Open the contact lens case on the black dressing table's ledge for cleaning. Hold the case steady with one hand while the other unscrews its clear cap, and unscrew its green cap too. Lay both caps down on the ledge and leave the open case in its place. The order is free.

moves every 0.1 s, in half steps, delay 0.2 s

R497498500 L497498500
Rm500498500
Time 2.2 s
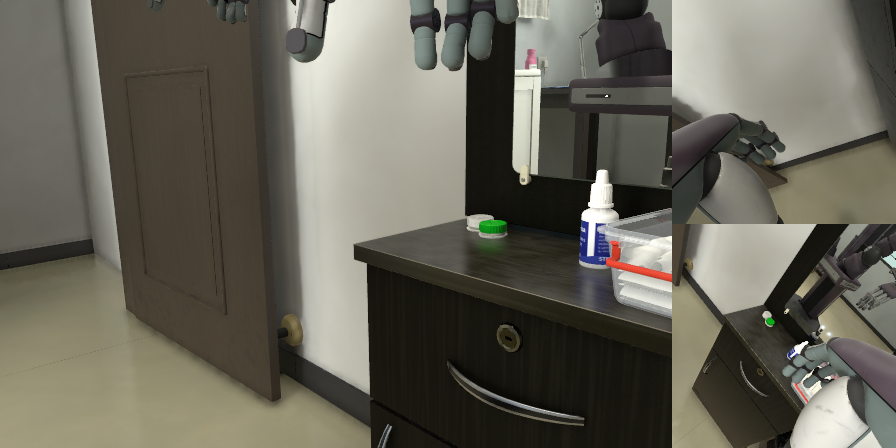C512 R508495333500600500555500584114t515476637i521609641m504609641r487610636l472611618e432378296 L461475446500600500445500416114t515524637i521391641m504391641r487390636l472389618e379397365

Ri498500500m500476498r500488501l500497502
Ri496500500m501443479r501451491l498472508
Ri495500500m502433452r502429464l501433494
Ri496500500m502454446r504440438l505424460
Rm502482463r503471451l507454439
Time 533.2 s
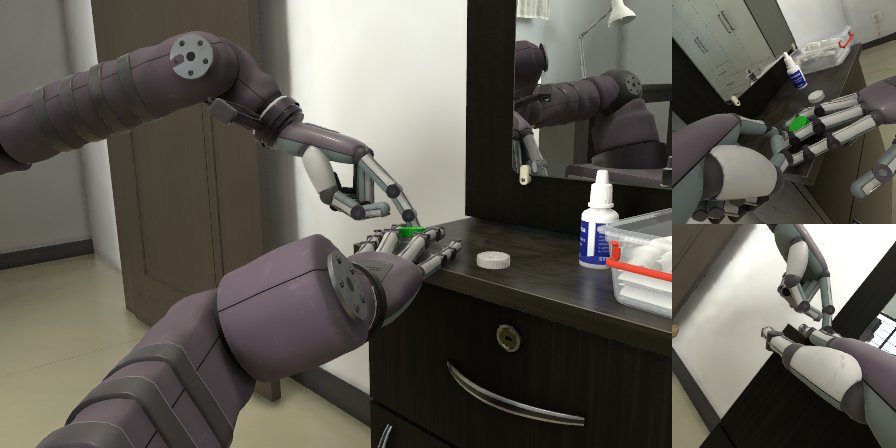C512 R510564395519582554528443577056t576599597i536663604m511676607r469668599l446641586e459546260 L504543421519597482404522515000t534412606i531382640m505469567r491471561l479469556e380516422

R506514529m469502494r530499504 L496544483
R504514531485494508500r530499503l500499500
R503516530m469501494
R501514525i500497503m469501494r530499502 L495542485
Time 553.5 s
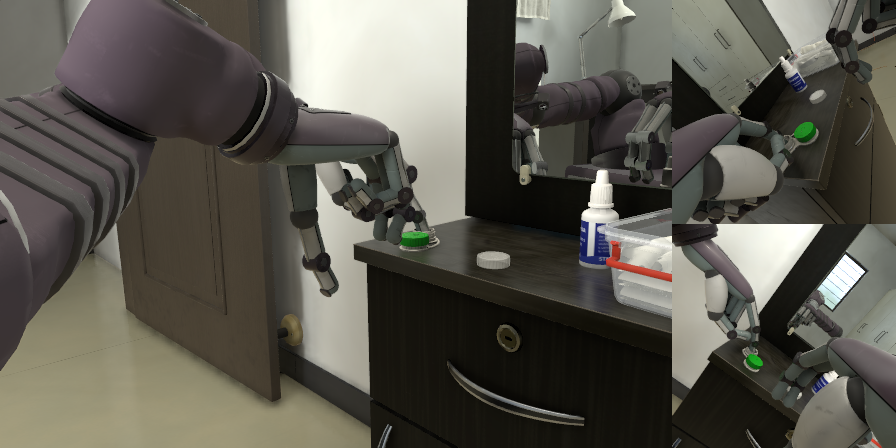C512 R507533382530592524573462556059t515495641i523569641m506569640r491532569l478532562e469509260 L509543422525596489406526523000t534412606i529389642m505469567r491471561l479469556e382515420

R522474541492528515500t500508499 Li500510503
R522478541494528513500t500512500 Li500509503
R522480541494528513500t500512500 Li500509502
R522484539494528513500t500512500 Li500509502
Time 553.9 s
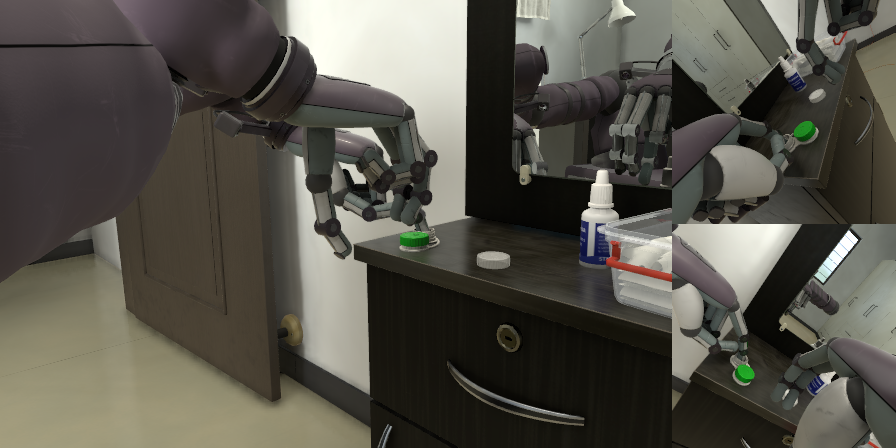C512 R511530387526595516583469547051t515502640i523568640m506568640r491532570l478532563e475503271 L508543423525596490406526523000t534412606i529387642m505469567r491471561l479469556e381515421

R522488539495530514500t500507500i500496500m500496499r500500499l500500499 Li500508502
R520490537495530514500t501518497i499490497m500490496r500500496l500500497 Li500506502
R522494539495528514500t500503500i500499500m500499500r501500500l500500499
R522498536495528514500i501504501m500504501r500500501l500500501 L497516497i500506502
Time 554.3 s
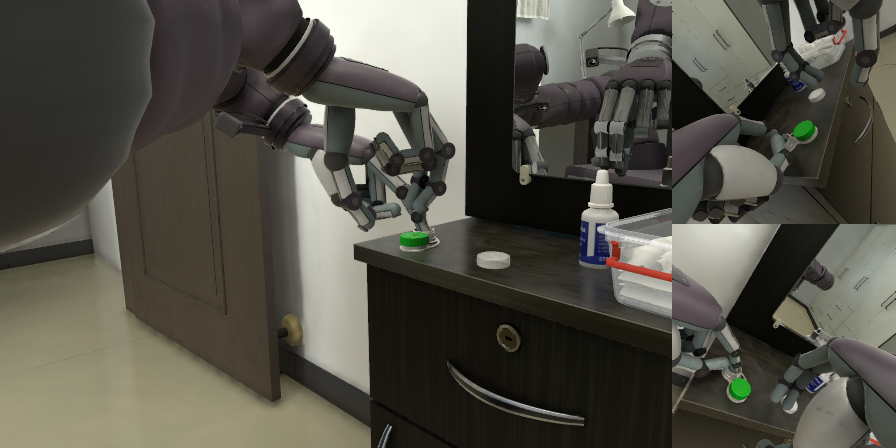C512 R514528393520597509591478534036t515515640i523565640m506565640r491532570l478532563e479497284 L508544423524596490406526524000t534412606i529386641m505469567r491471561l479469556e381515421

R522502536497528516500e514496577
R523506534498528514500m500503501 Li499507502
R523512534498528514500t500499500i500501500
R521516533498528514500
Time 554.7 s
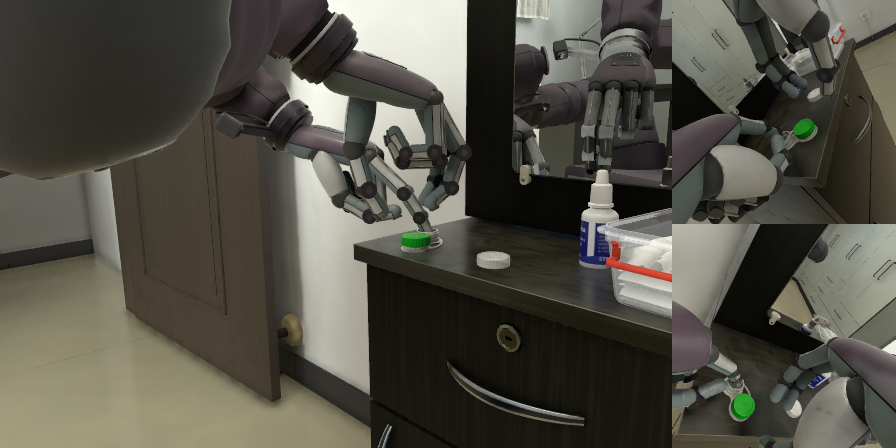C512 R518528400512599504598488517035t515517640i524567641m506567640r491533570l478532563e482494299 L509544422524597490406526524000t534412606i530383640m505469567r491471561l479469556e382515420

R520518529499526513500 L497514497502500507500
R517516526501522511500
R514514521500516508500 Li498508503
R508508512500510506500
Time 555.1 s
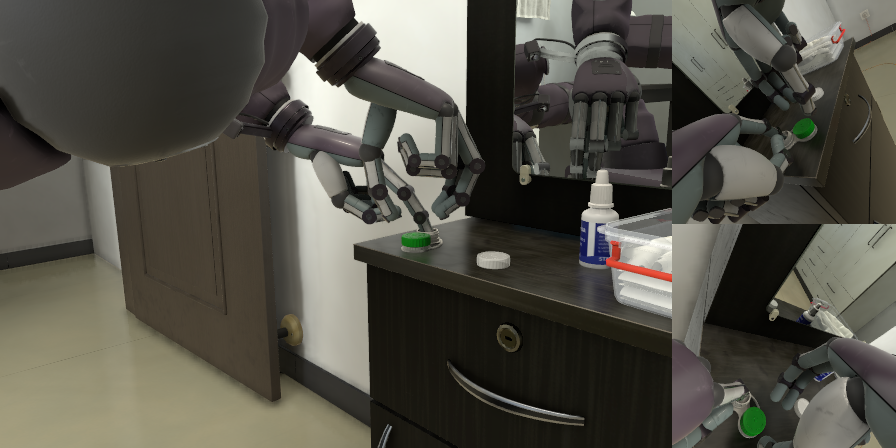C512 R521531405504600502600496503036t515517640i524567641m506567641r491533570l478532563e483494309 L509544422524597490406525524000t534412606i530383640m505469567r491471561l479469556e382515420

hold
hold
hold
hold
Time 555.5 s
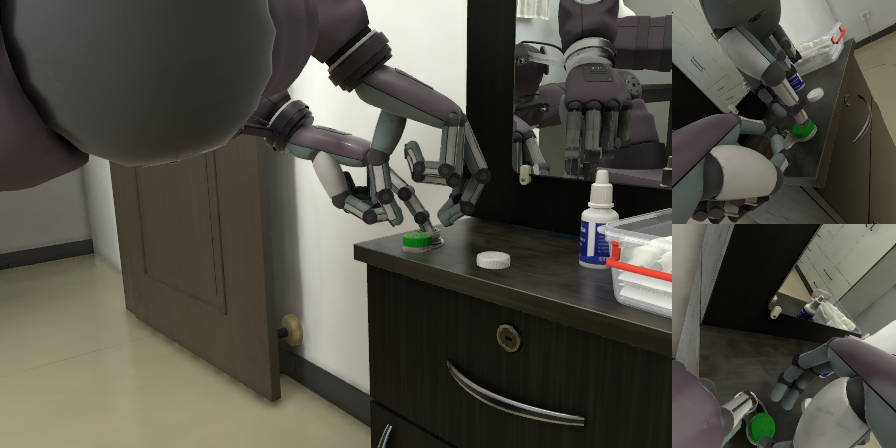C512 R522532406502600502600498498036t515517640i524567641m506567641r491533570l478532563e483495312 L509544422524597490406525524000t534412606i530382640m505469567r491471561l479469556e382515420

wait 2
R499496499
Li498509504
Li498510504
hold
Li499509503
hold
Ri500499500m500499500
R497500500500502500500
R496502502500504500500
R494510503500506500500t500501500 L496514499
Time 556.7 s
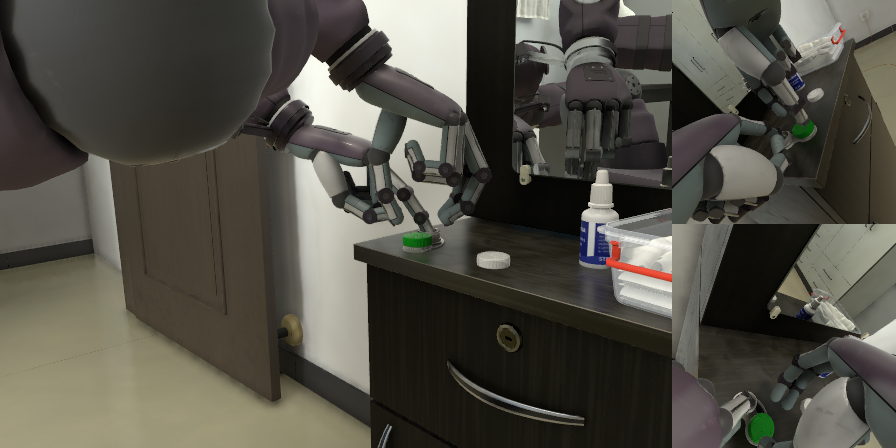C512 R522532406502600502600498498035t515517640i524567640m506567641r491533570l478532563e483495312 L509544422524597490406526524000t534412606i530382640m505469567r491471561l479469556e382515420

R494518503501508499500 Li499508502
R493524502501510499500e499496504
R494526500t500501500i500499500m500499500e499492504 Li498509503
R499520499500500500500t500502500e498490496 Li498510503
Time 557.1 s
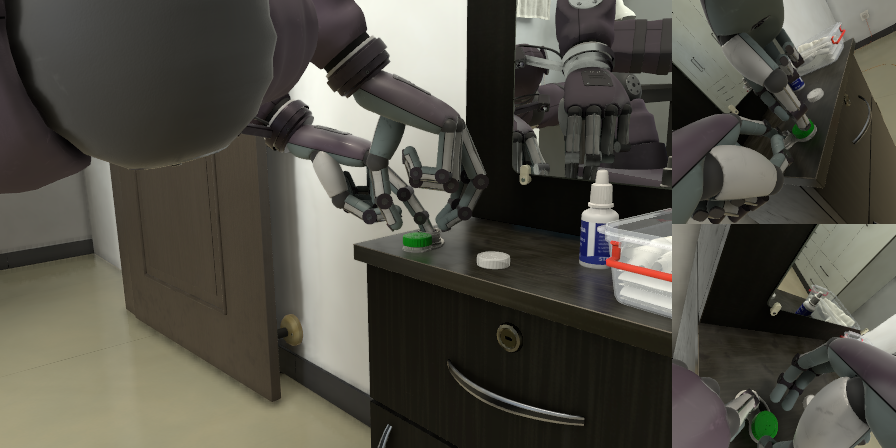C512 R522534406502600502600498495034t515518640i524567640m506567640r491533570l478532563e483495313 L509544422524597490406526524000t534412606i530382640m505469567r491471561l479469556e382515420

R504510498500490500500t500508499i499497499m500496499r500500498l500500498
R513504495500478500500t500503500i500499500m500498500r500499500l500500499
R518498495500470500500t500508498i499496499m500496498r500500498l500500498
R521498495500468500500t501512497i499494498m500495498r500500496l500500497 Li499511504
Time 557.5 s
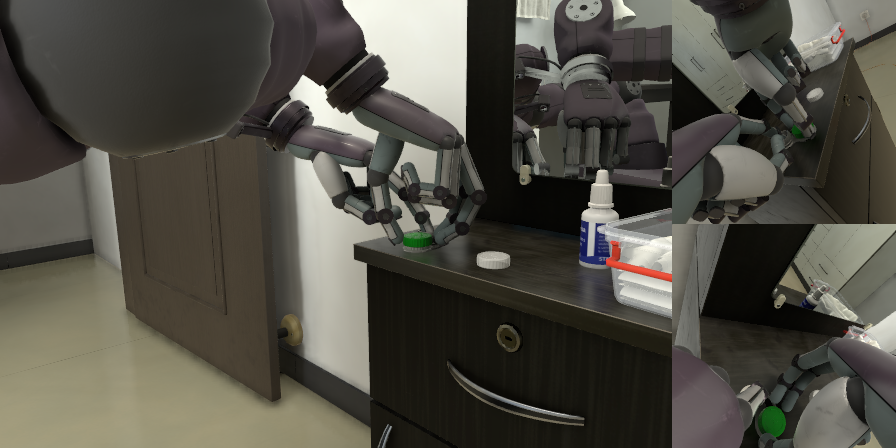C512 R522538406502600502600498497028t515522639i523564640m506564640r491532569l478532562e483494311 L509544422524597490406525524000t534412606i529381639m505469567r491471561l479469556e382515420

R523498499500472500500t501514497i499494498m500495498 Li500511504
R523498502500482500500i500493498m500494498r500501496l500500497
R523498505500492500500r500501497l500501497 Li500512504
R523498507500504500500t503511498i499494499m500495499r500501497l500501497 Li500513504
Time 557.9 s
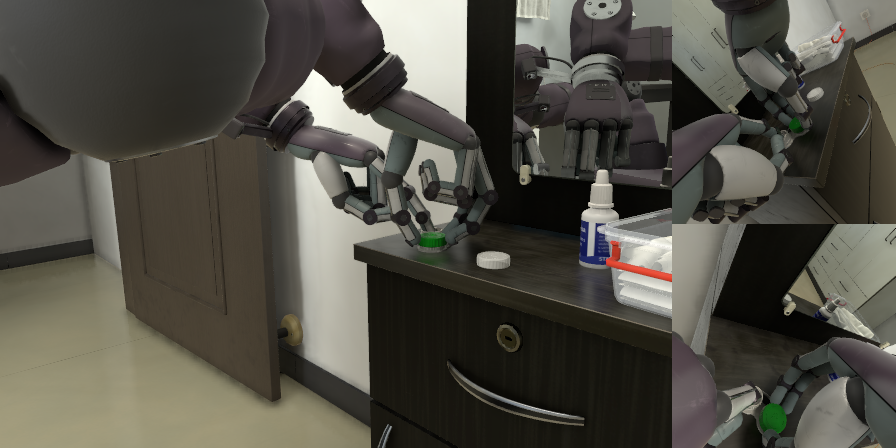C512 R525538406501600502599498512024t514524639i523563639m506562639r491532565l478532559e483494308 L509544422524597490406525524000t534412606i528380639m505469567r491471561l479469556e382515420

R522498509501512499500t504508499i499497500m500498500r500501497l500501497
R517498510501516499500t506506499i499499500m500500501r500501497l500501497 Li501514505
R516498509501518499500t506504499r500501497
R510498509500514500500t506503500i499500500m500501501r500501499l499501499 Li502514505
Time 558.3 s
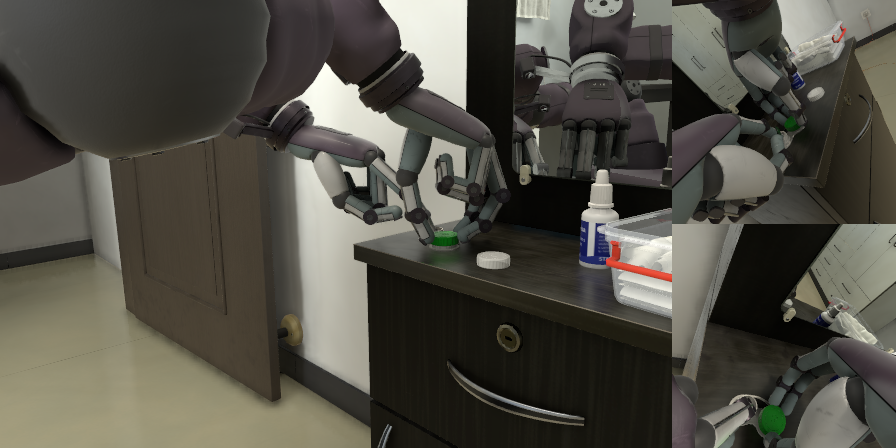C512 R529537407501600502600498510023t511523639i524562640m506560639r491534561l478533555e483494310 L509544423524597490406525523000t534412606i528381640m505469567r491471561l479469556e382515420

R505498507t505502500m500501500r500500501l499500501 Li502514504
Rt504502500m500502500r500499503l500500502e501506511
Rt503502500i501500500r500499504l500499503
Rr500499504l500499503
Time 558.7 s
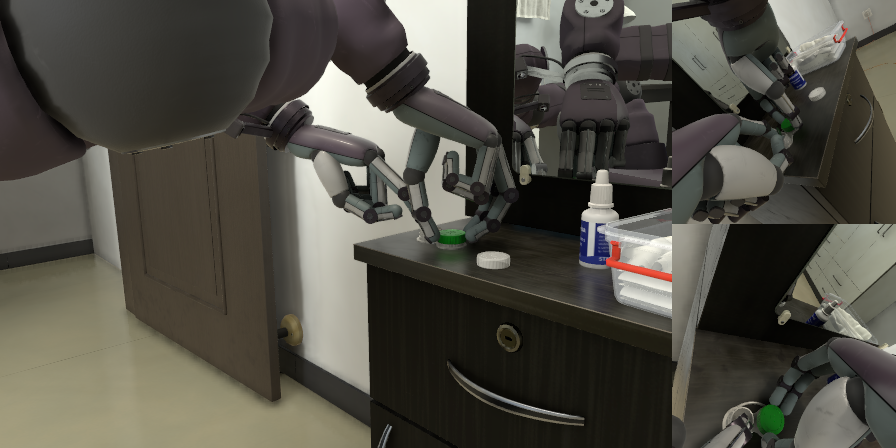C512 R531537408501600502600499504026t515521639i523562640m506561640r491535560l477534554e483494313 L509544423524597490406526523000t534412606i529383640m505469567r491471561l479469556e382515420

Rt501501500r500499503l500499503
Rt500501500r500499503
Rl500500502
R499500501r500500502
R497500503l500500502
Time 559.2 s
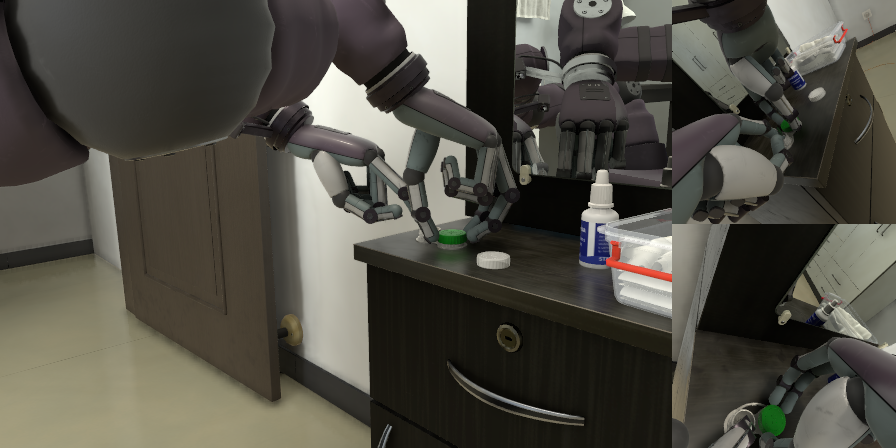C512 R531538408501600502600499504027t515521640i524563640m506562640r491533566l478533558e483494313 L509544423524597490406526523000t534412606i529383640m505469567r491471561l479469556e382515420

Ri500501500
hold
Li501512503
hold
Rt501503499i500499500l500500499
Rr500500499
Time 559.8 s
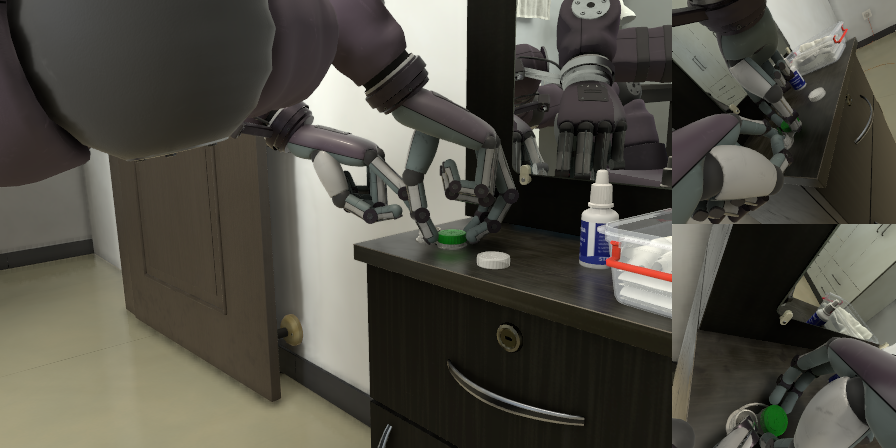C512 R531538409501600502600499504027t515521639i524563640m506562640r491533567l478533560e483494314 L509544423524597490406526523000t534412606i530383640m505469567r491471561l479469556e382515420

Rt501504500i499498500m500499500r500500498l500500498 Li501512504
Rt501505500m500498500r500501497l500500498
R497498500t501505499i500498499r500501497l500501497
Rt501514497i499494498m500494498 Li501512504
Rt502525493i499488496m499489495r500501498l500501498
R499498499t503532489i498485494m499485493r500501497l500501498
Rt504531489r500501497l500501497
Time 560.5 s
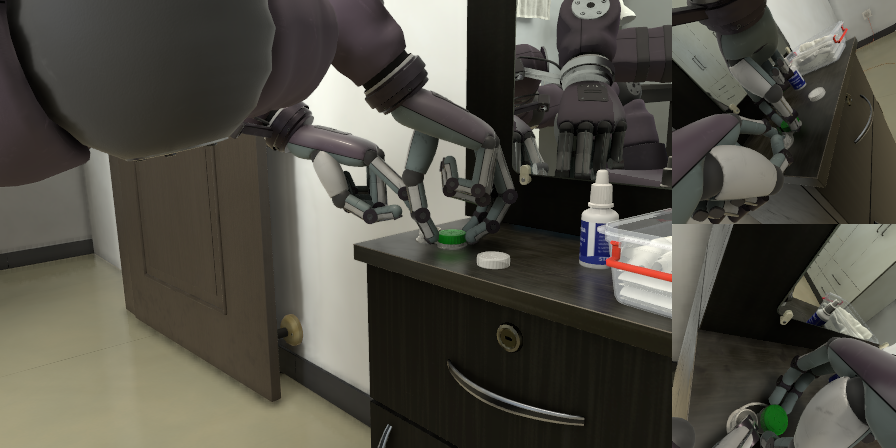C512 R530538409501600502600499504024t514523639i523562640m506562640r491534563l478533556e483494313 L509544423524597490406526523000t534412606i530383640m505469567r491471561l479469556e382515420

Rt504532489i497484494m500484493r500501497
Ri497485495r500501497l500501498
Li500512504
Rt505532489
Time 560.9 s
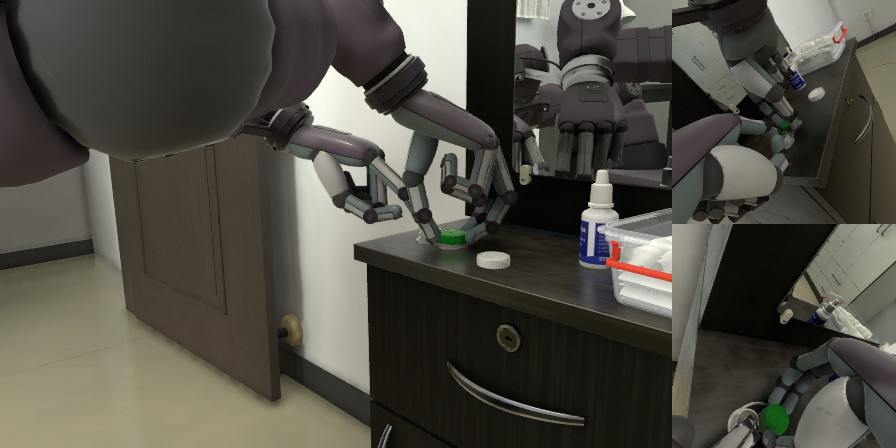C512 R530538408501600502600499504021t513525639i524560640m506561640r491535560l477535553e483494313 L509544423524597490406526523000t534412606i530382640m505469567r491471561l479469556e382515420

Li499512504
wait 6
R497498500501498499500t506536486i497482493m499482492l499500499 L499514499
R496498502501494499500t507539484i497481492m499480491 L500514500i499512504
R496498502501492499500t507540484 L503514500502502510500
R494498503501490499500i496480492 L504514501
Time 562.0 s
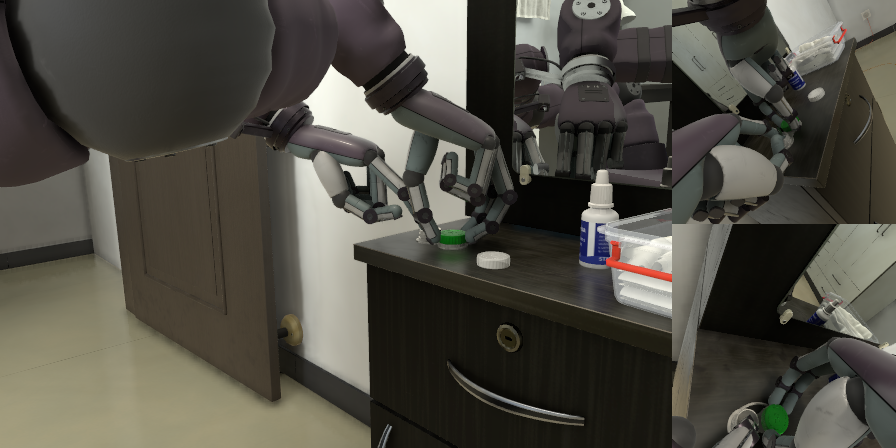C512 R530538408501600502600498504021t514525639i524560640m506561640r491536558l477535553e483494313 L509544422524597490406526523000t534412606i530382640m505469567r491471561l479469556e382515420

R493500502501490499500 L504514501502502510500i499510503
R493500502501492499500 L503516503
R493500502500494500500 L500518500503502508500i498507502
R494500503500496500500
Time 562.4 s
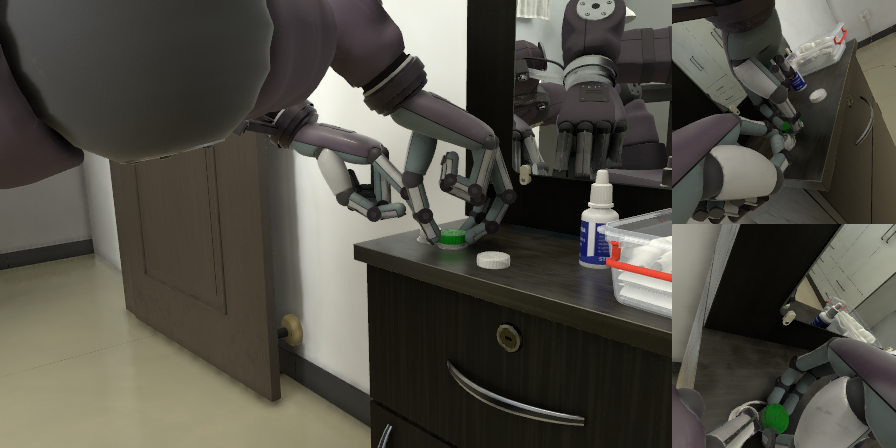C512 R530538408502600503600497509020t515526639i525561640m505561640r491536558l476535552e483495311 L510543423523597489406525524000t534412606i530386642m505469567r491471561l479469556e384513418

R494500503 Li497505501
Li497504501
Li497503501
Rt504538484i496478490 Li497504501
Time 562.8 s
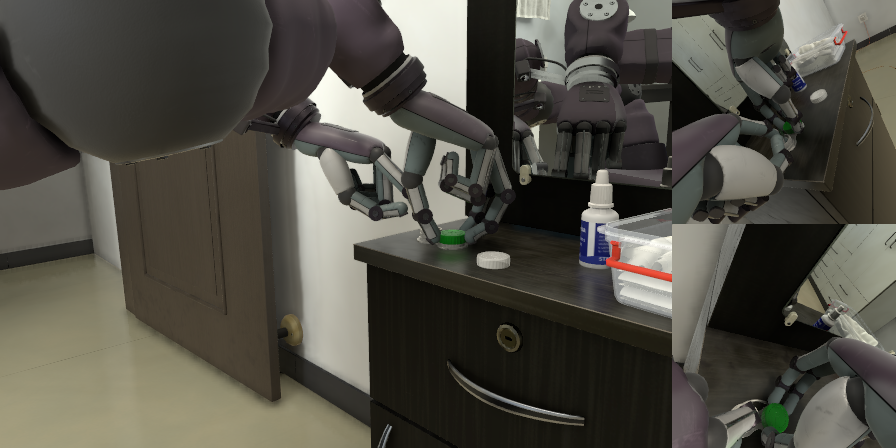C512 R530538408503600503599497511020t516526639i524561641m505561640r491536558l476535552e483494311 L510543423523597489407525525000t534412606i530387641m505469567r491471561l479469556e385512416

R494500503500498500500t504543480i495475488m501477488 L499516499i497504501
R493500502500496500500t504544479i495474488m500476488 Li497503501
R492500503499492501500t504545479 L500514497i498504502
R490500502499490501500
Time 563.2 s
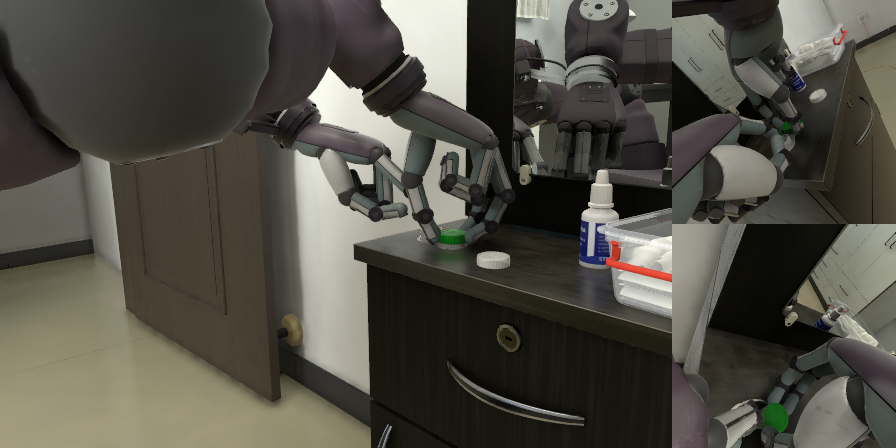C512 R530538408503600503599497511020t516526639i525561641m505561640r491536558l476535552e483494311 L510544423523597489407525525000t534412606i529386641m505469567r491471561l479469556e385512416

R492500503500488503500 L500514497i499503502
R490500502500488503500t503543479i494472487m504478488e503512494 L500514497i499501501
Re501508496 Li499499500
L498516496i499497500
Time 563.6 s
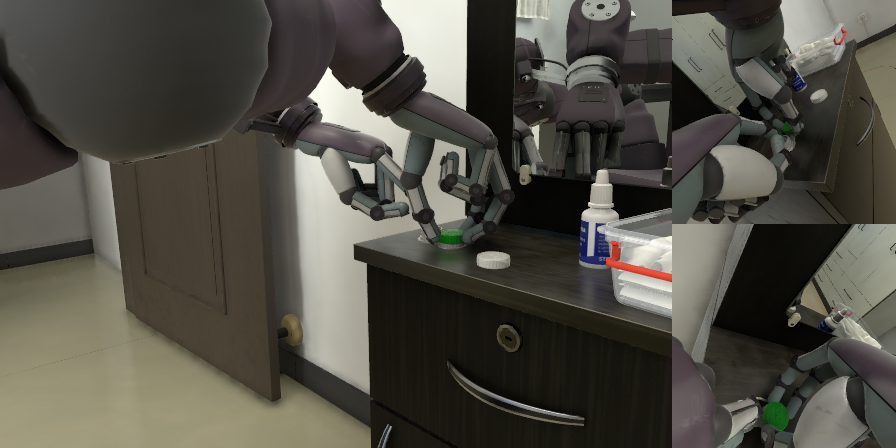C512 R530538409503600503599497516018t517528639i525562641m501559639r491536558l476535552e483494310 L511543423523597489407525525000t534412606i529387641m505469567r491471561l479469556e386512416

R492500503500496500500t500543480 Li499496499
Li499495499
Rt498543480
Li500494498
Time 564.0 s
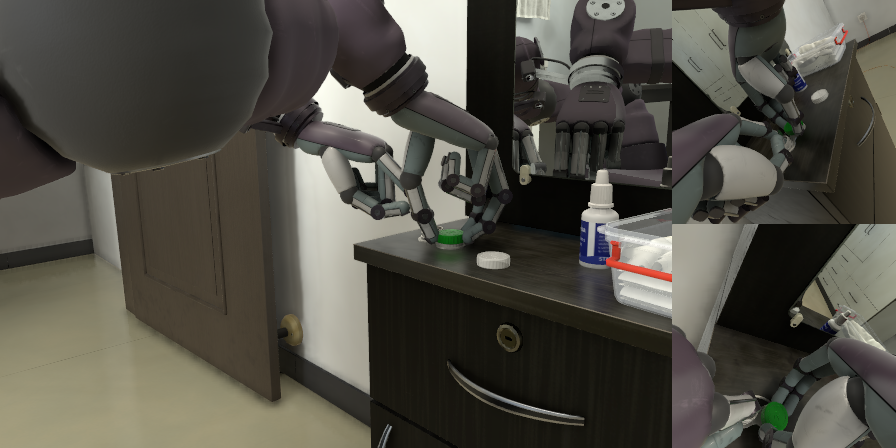C512 R530538408502600503598497519020t519527639i520564641m504560640r491536558l476535552e483495309 L511543423523597489407525525000t534412606i529387642m505469567r491471561l479469556e386511415

Rt498546477i499469486m501476487 L500516494
R489500506501496501500t498548475i499468485m501475486 L501516493i500493498
R486500509501492501500i498468484 L502514489i500492497
R481500512503488503500 L505514486502500510500i500490497
R481500512503484503500 L506514484
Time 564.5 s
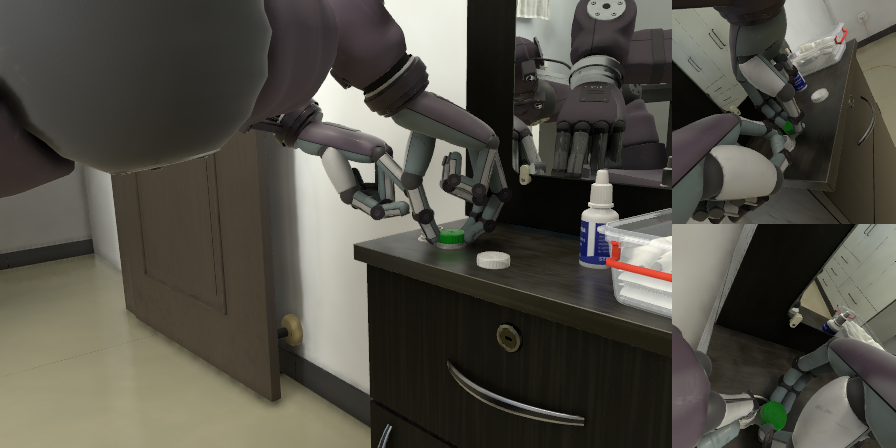C512 R530538408503600503598497519021t519527639i523563641m509561640r491536558l476535552e483495309 L511543424523597489406525525000t534412606i529387642m505469567r491471561l479469556e386511415

R478500515503484503500t497548475 L506516481i500488496
R477500517503484503500t503550473i497469486m496472485 L505518483503502508500i501485494
L503520481i501483494
R478500515502490504500 Li502481493
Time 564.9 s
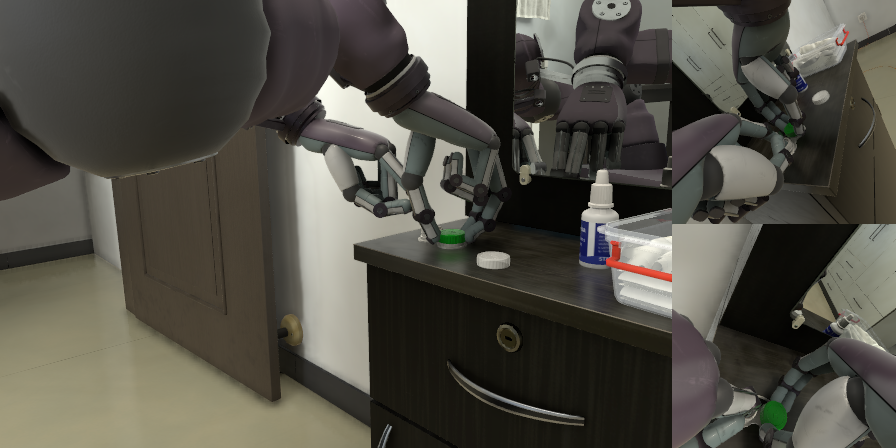C512 R530538408503600504597497523021t519528639i522564641m508562640r491536558l476535552e483495307 L512543423522597488406525525000t534412606i528391643m505469567r491471561l479469556e388510413

L502520480i503480493
Li504478492
Li504477491
Li505475490
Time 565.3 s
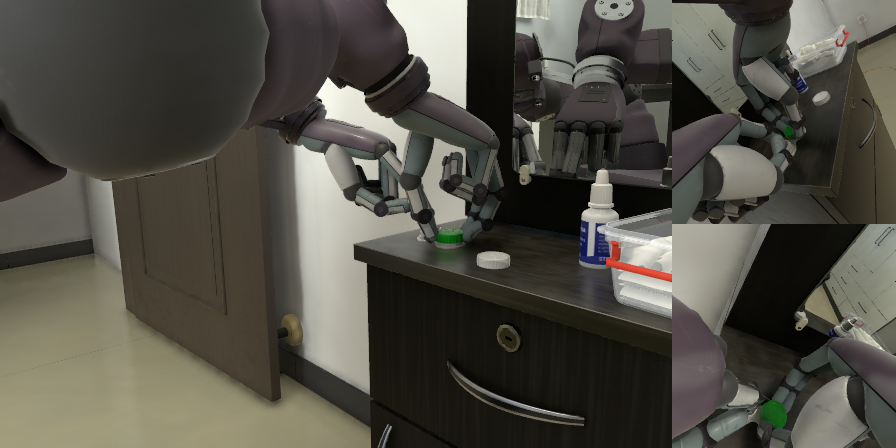C512 R529538409502600504596497526020t522528638i520565641m508562640r491536558l476535552e483495307 L512542423523597488407525525000t534412606i527393643m505469567r491471561l479469556e388509413

R479500514503492503500 L502520480i505474489
L501520482i505472488
R481500512502490504500 L502520483i505473489
R481500512500488503500 L503520481503500508500i505472488
R481500512500488503500 L503518481505498510500i505471487
R481500512500488503500 L502518480
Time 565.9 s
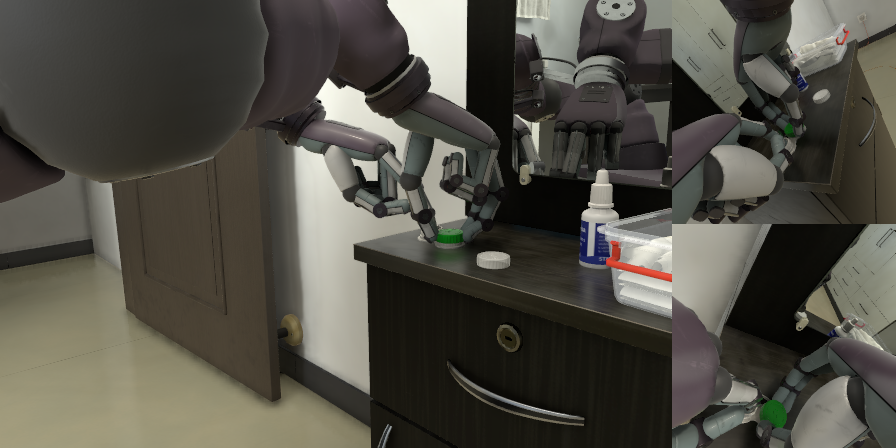C512 R529538408502600504596497528020t523529638i519565641m508562640r491536558l476535552e483496306 L512543424522597488406525525000t534412606i528390642m505469567r491471561l479469556e388509413

R481500512500488503500 L502518483i504471487
R481500512502488504500 Li504471486
R481500512502488504500 L502518483i504471485
R481502512502488504500 L503518481503500508500i503473486
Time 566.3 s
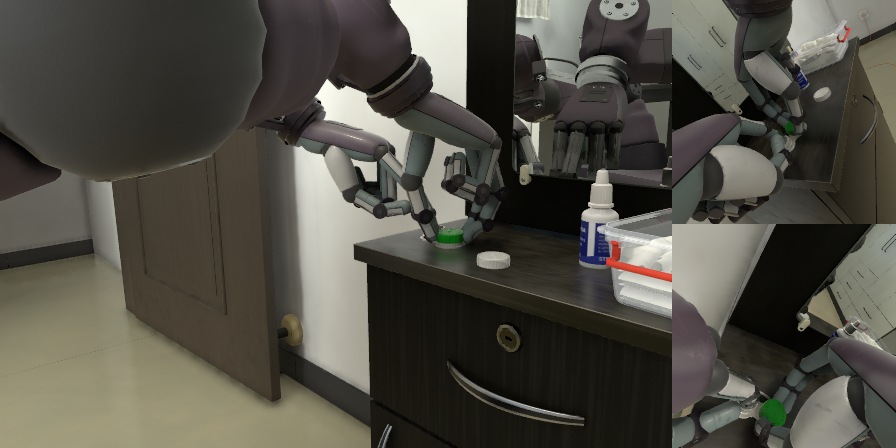C512 R530538408502600503595497531019t526530638i519565641m508561640r491536558l476535552e483495305 L511543424522597489406524524000t534412606i529387642m505469567r491471561l479469556e387510413

R481502512500488503500 Li503472485
Re502508504
Li504473484
Rt491544475m498476486 Li505478486
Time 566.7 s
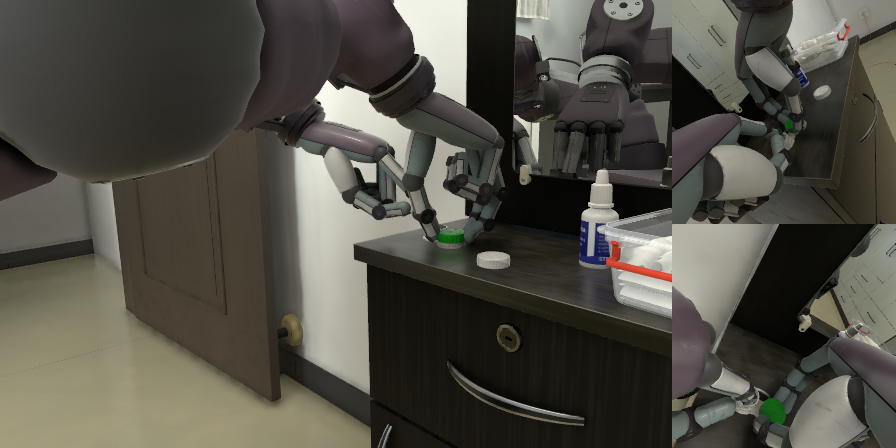C512 R530538408503600503594496535016t531532637i518566641m507559639r491536558l476535552e483495304 L511544425521597490406523524000t534412606i528379640m505469567r491471561l479469556e388510413

Li506479486
Rt488540477i503466485m500480488 Li507482487
Rt486534481i506464484m503486491 Li508485489
Ri506458480m502502503 Li509488490
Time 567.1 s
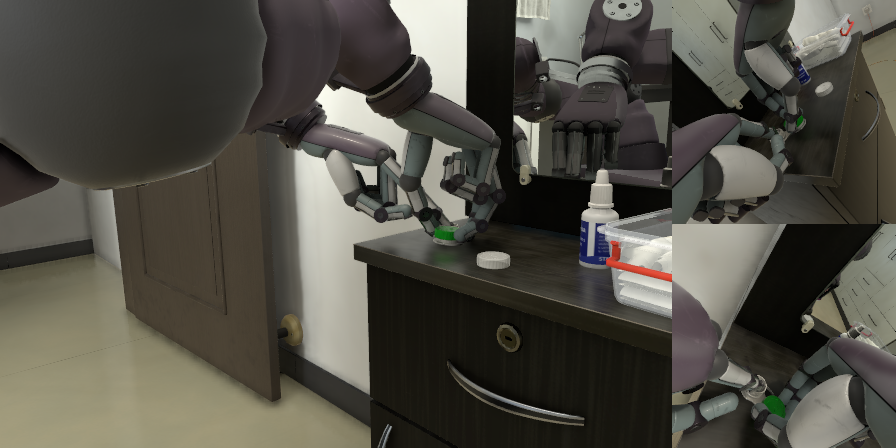C512 R529538408503600503593496536004t537540634i512567641m502551636r491536558l476535552e483496305 L512544425521597490405523523000t534412606i524371636m505469567r491471561l479469556e388509412

Rt494514493i500479491m500495501r500501500 L497504489502502504500i509495495
Rt492515493i498479492m500493499 Li508500498
Rt485477515i504507506m501508509r500496512l501496511 Li509502499
Ri504504504m501512511 Li509504500
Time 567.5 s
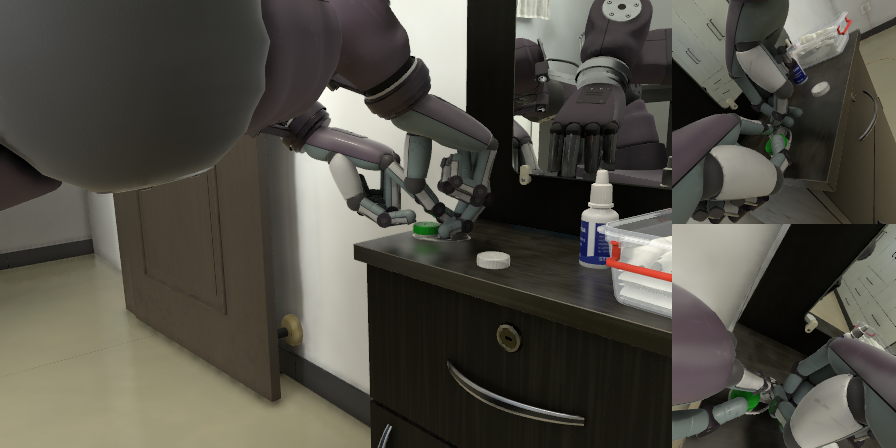C512 R528538409502600503593497536000t530561625i520548636m505536630r491536558l476535552e483496304 L512545424520598490405522523000t534412606i527362630m505469567r491471561l479469556e389509411

Rt485478512i504502502 Li509506500
Ri503499501 Li510508501
Ri503499501 Li509510503
Rt485484507i502499502 Li509513505
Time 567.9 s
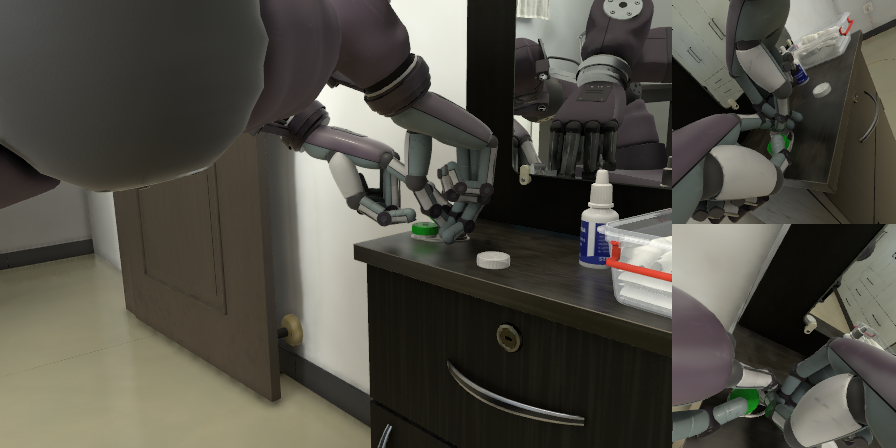C512 R528538409502600504593497537000t531555632i521549640m506545640r491532569l478531562e483496304 L512545424520597490405522522000t534412606i529363629m505469567r491471561l479469556e389509412

Rt485486505i501503501m500499500r500500499l500501499 Li508513506
Rt485487504r500501497l500501497 Li507513506
Rt486487503i501505501r500500496 Li506513506
Ri501506502r500500496l500501497 Li505514506
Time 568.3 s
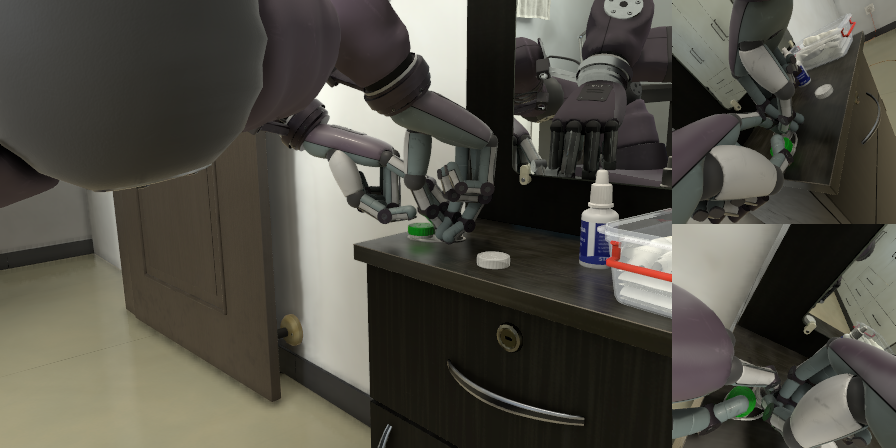C512 R528538409502600504593497537000t531551633i521545641m506545640r491532570l477531562e483496304 L512544424521597489405523521000t534412606i532368631m505469567r491471561l479469556e388509412

Rt491485505i500507503m500501500r500500498 L494510492i505515507
R497502500t491479506i500514504m500508501r500500501l500500501 L494510495i504516507
R500502497t492470505i501522504m500516500r500500504l500499503 L497512500504506504500i503517508
R502500491499502499500t491471503i501524503m500518500r500500505l500499504 L499512504
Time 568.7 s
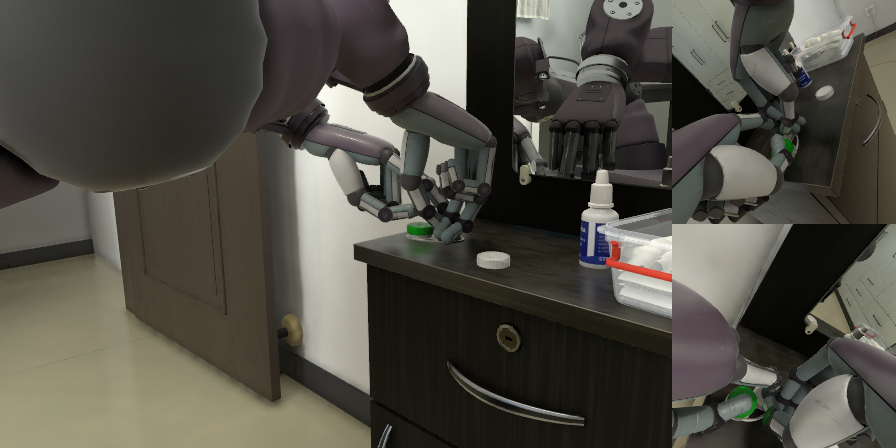C512 R528538409501600504593497537000t530548632i520544640m506545640r491533565l477533559e483496304 L513544424522597489405524521000t534412606i533371633m505469567r491471561l479469556e389509411

R504498490t493485500i502521502 L499514507504504501500i501518508
R506498487497502497500t495495501i503517501 L499514507i501518508
R505496488497502497500i503508499 L495516506i500517508
R505494488t498501502i502500499 Li499518508
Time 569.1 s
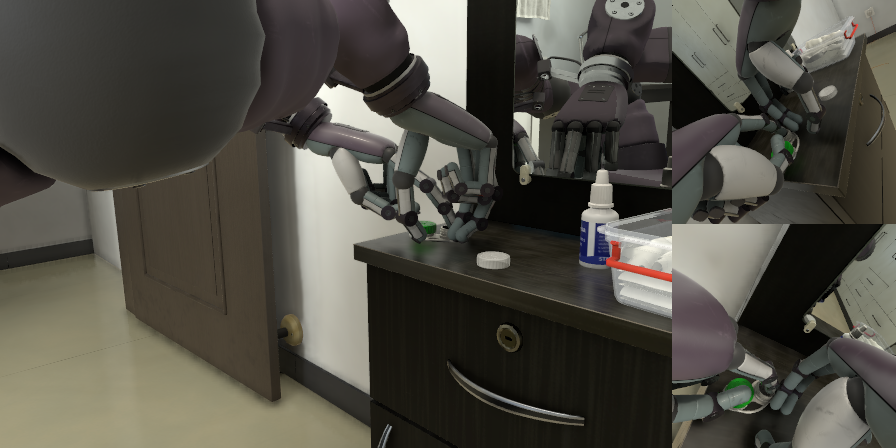C512 R528538408502600504593497537031t520517636i520564642m506563640r491532570l477532563e483496304 L514544425523597489406525522000t534412606i535373635m505469567r491471561l479469556e390507408

R504488487500502497500t499501501i501495499 Li497521508
R502476480t499501501i500494500 L490516499i495524508
R503462473e496488478 Li493525509
R503456467t499501501i500498500 Li492526508e505500488
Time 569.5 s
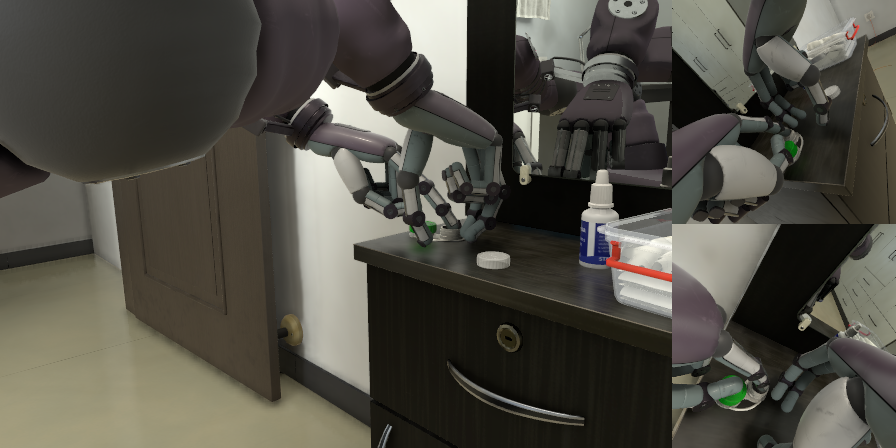C512 R529537406503600503593496536034t516518638i523568641m506564640r491533570l477532563e483494302 L515544426525596489407527523000t534412606i538376637m505469567r491471561l479469556e392506406

R503458470 Li492526508
Rt499501501i501499499 Li492526507
Li492526507
R498494496t500501500 Li492525507
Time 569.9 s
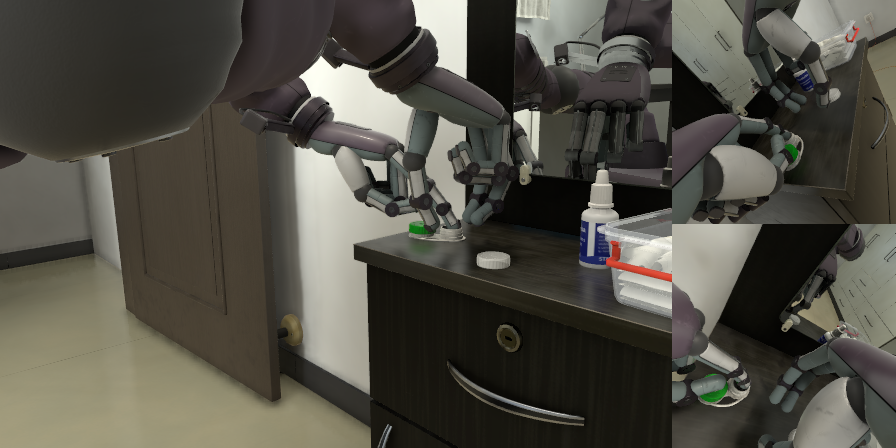C512 R530531401504600503593495536032t515518639i523565641m506564640r491533570l477532563e482492298 L515543425525596489407527524000t534412606i535379639m505469567r491471561l479469556e392505405

Li491525506
R499498499 Li491525506
Li492526506
hold
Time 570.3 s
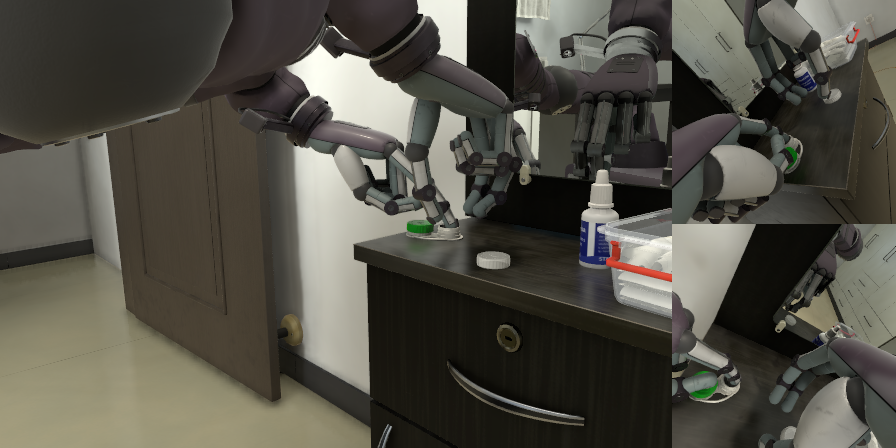C512 R530530400504600503593495536030t515519640i524564641m506564640r491533570l477532563e482491298 L515543426526596488407528524000t534412606i531381640m505469567r491471561l479469556e392505406

hold
hold
Li497525506
R499496499499496501500 L487522499
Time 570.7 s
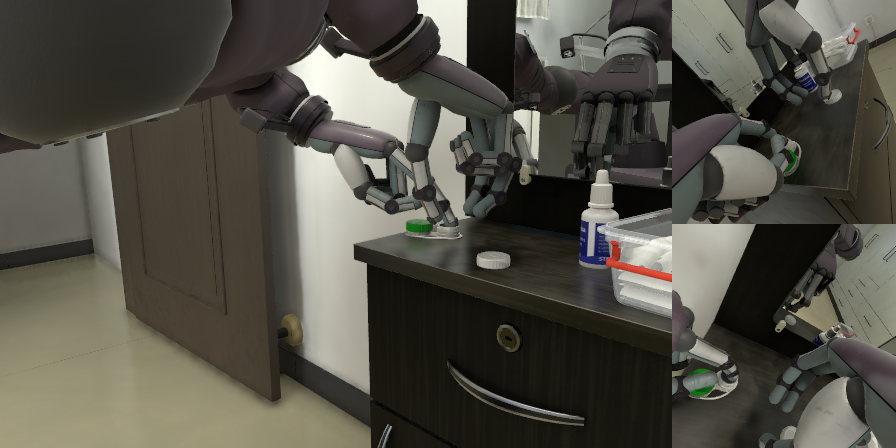C512 R530530400504600503593496536030t515520640i524564641m506564640r491533570l477532563e482491298 L515542426526596488407528524000t534412606i527382640m505469567r491471561l479469556e392505406

R500496497499488501500 L489518498503498508500
R503492494497476506500 L491510495503496506500i498525506
R505492491496466507500e498508485 L491506495503496503500
R505488488495456509500e499510489 L491498495501496501500
R506490487493452507500e499512489 L487488496i499520504
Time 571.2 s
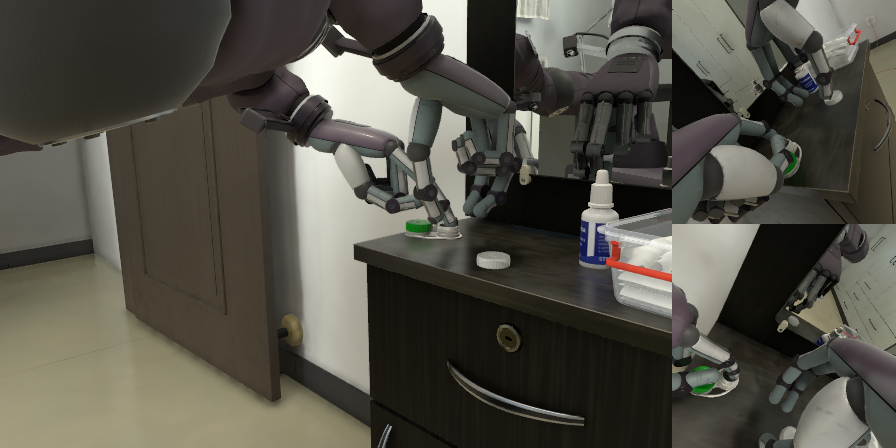C512 R530530400502600502591497541030t515520640i524564641m506564640r491533570l477532563e482491297 L515542426527596488407529523000t534412606i527385641m505469567r491471561l479469556e391507408

R506488487493450507500e501510496 L480478501i499519503
R505488488493450507500 L469470504i500515502
R505488488493450507500 L458466508i500508501
R502488489492450506500 L444464511i502496499
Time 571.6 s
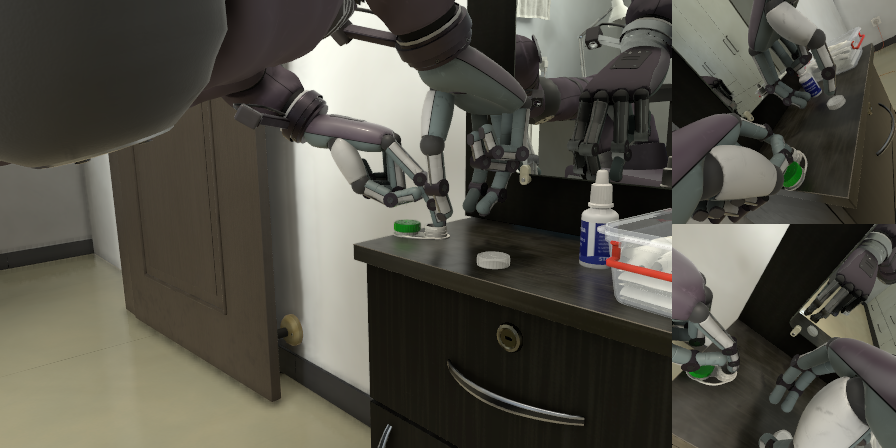C512 R531529398498600498578503562030t515520640i524564641m506564640r491533570l477532563e481493295 L515540425529595489407531522000t534412606i526400645m505469567r491471561l479469556e387510414

R502486489492450506500 L437468513i502487498
R502488489490450505500e505508524 L438474511i502486497e447522555
R504488490490450505500e506510529 L448480510t500499499i501490498
R504490490490452505500e504510531 Li501490497
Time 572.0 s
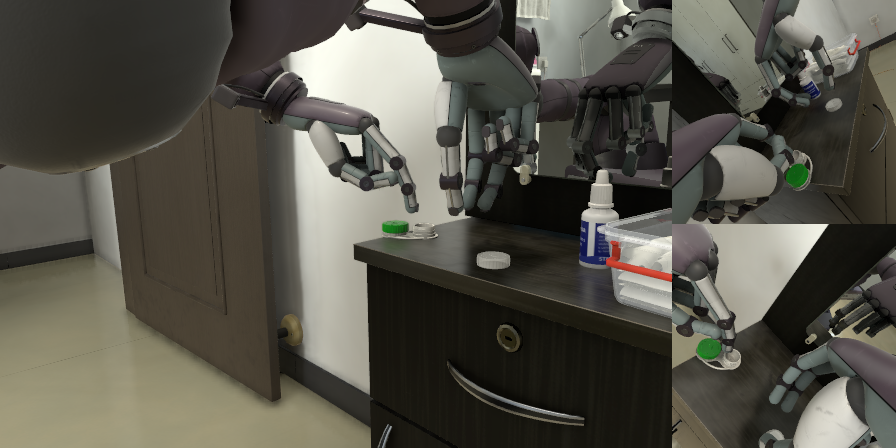C512 R532527396495600492555510583030t515520640i524564641m506564640r491533570l477532563e482493297 L506534427527596490407529522000t534412606i528395644m505469567r491471561l479469556e377513425

R502492491492456503500
R501492490493464502500
R501494493494472500500
hold
